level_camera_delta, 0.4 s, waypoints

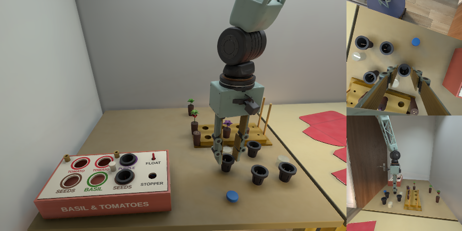R 162 418 485, 1 100 0, -98 0 -18, 48. Base. Camera 487, -2 48 88, 100 4 0

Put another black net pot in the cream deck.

R480450500500500500496 B500500500
